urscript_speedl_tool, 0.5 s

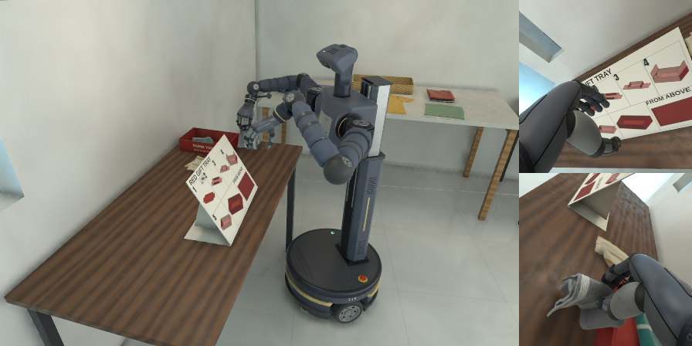R -73 776 1832, -1 100 -4, -42 -4 -91, 10, tips 15 37 123, 21 61 125, 4 63 125, -13 58 122, -28 60 109. L -9 607 1264, -14 99 0, 99 14 2, 52, tips 15 -13 124, 21 -80 125, 4 -80 125, -13 -80 122, -28 -82 110. Base. Camera 1703, -1 50 87, 100 1 0

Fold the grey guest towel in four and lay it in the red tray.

speedl(in_tool([-0.013, 0.001, -0.053, 0.00, -0.03, 0.69]), a=5) # right
rq_move(255) # right
set_thumb([-0.001, 0.003, 0.000]) # right
set_index([0.000, 0.000, 0.000]) # right
set_middle([0.000, 0.000, 0.000]) # right
set_ring([0.000, 0.000, 0.000]) # right
set_little([0.000, -0.002, 0.000]) # right
speedl(in_tool([0.000, 0.000, 0.000, 0.00, 0.00, 0.00]), a=5) # left
rq_move(117) # left
set_thumb([0.000, 0.000, 0.000]) # left
set_index([0.000, 0.000, 0.000]) # left
set_middle([0.000, 0.000, 0.000]) # left
set_ring([0.000, 0.000, 0.000]) # left
set_little([0.000, 0.000, 0.000]) # left
set_base([0.000, 0.000, 0.000])
